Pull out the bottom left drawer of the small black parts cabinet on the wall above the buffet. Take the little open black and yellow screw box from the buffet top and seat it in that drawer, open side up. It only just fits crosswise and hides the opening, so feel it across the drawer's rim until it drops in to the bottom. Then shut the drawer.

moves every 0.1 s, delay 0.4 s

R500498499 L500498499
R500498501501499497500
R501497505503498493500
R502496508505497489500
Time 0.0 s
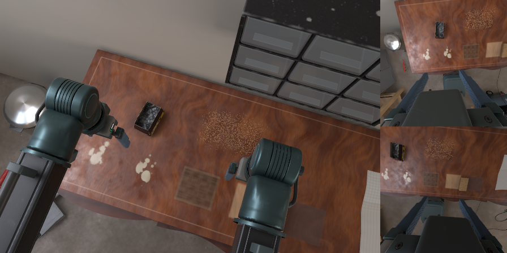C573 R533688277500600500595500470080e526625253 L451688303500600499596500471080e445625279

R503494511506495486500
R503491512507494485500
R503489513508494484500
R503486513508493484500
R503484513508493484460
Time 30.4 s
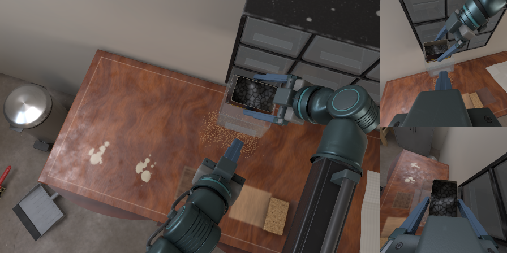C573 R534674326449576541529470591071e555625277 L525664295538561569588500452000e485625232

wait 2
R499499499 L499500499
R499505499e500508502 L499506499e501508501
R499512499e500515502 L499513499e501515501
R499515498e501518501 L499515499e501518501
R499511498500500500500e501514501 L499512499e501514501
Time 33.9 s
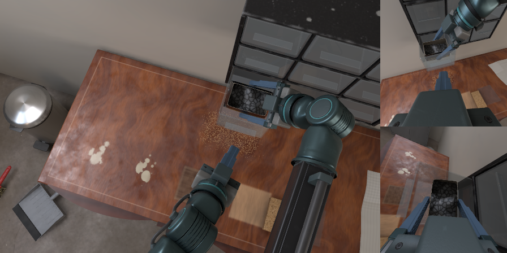C573 R534688329454577545528465589071e554640277 L524679295538561569588500452000e485640232

hold
R498493498502499501500
R498488499505498503500
R497483498506497506500
R495480497506496509500
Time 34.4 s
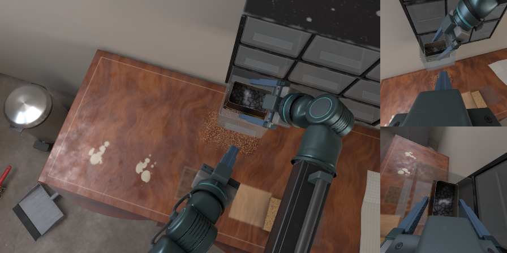C573 R534689329454577544528466590077e554640278 L524679295538561569588500452000e485640232

R494478496507495510500
R494476494507494511500
R494474491507494512500
R495473490507494512500
R497473486505494512500
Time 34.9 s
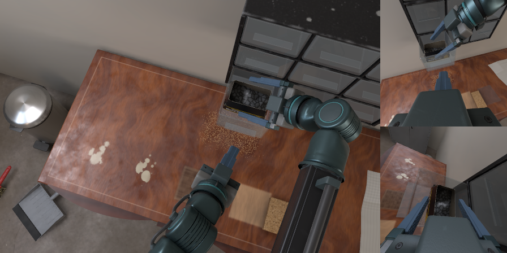C573 R533682329443567548528461588076e559640275 L524679295538561569588500452000e485640232

R499474483503494513500
R505477477499494513500
R512481471494495513500
R520488467490497510500
R528496464487499507504
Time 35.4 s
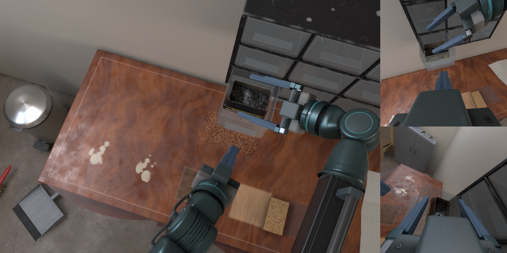C573 R531669323425546547527457586076e568640271 L524679295538561569588500452000e485640232

R533502463485500504500
R536504462486500502500
R535504463487500502500
R531503465488500501500
R525502471491500501500
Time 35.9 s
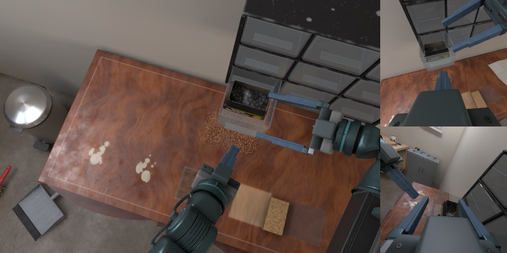C573 R542664306415538536529477593076e584640261 L524679295538561569588500452000e485640232

R517500479495500500500
R509498488498500500500
R502497495499500500500
hold
R498498500
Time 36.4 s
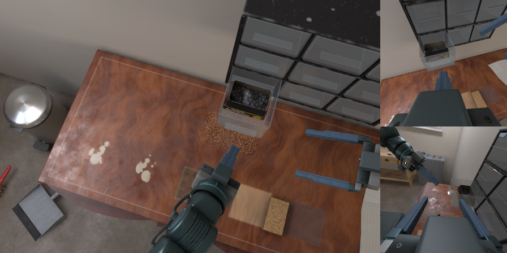C573 R560667288414542528530499595080e599640250 L525679295538561569588500452000e485640232

hold
L501499506499500501500
L505502517498500501500
L508504524497500502500
L509504526497500502500
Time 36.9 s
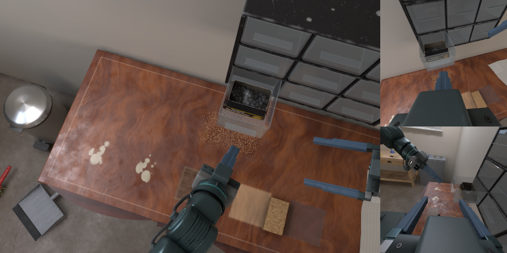C573 R562667287414543527530500595080e600640250 L525679295538561569588500452000e485640232

L507502522498500501500
L505499517
L504497517
L505497519
L506498522
